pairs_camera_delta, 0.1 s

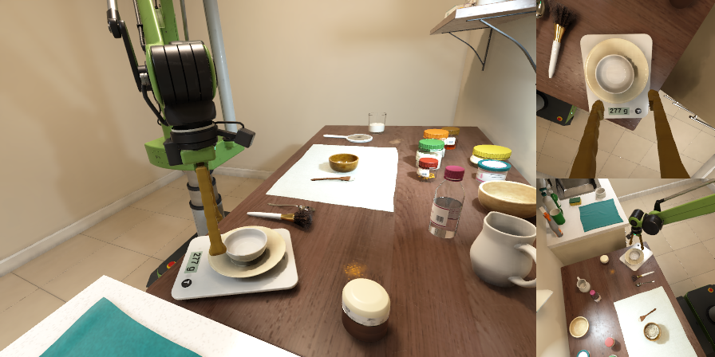R -92 91 455, 10 91 40, 22 37 -90, 85. Camera 357, -10 -91 -40

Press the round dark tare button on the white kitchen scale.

position x=-38 y=+14 z=-17 rotation rx=+0.1 ry=-0.7 rz=+0.2 grip=-40
